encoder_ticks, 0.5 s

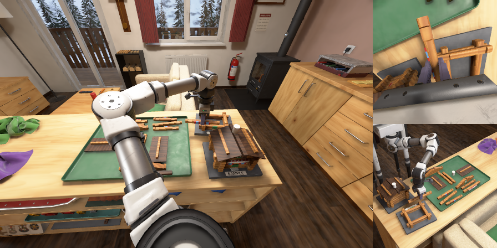R joints -38 109 91 95 71 88 -140, 754 -95 99, -1 1 -100, 99 -11 -1, 19. Torso joints 531. Base. Camera 254 -1 529, 74 -1 -67, -2 -100 0
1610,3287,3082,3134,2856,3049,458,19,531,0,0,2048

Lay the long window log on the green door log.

1754,3270,3122,3033,2870,3040,421,11,531,0,0,2048
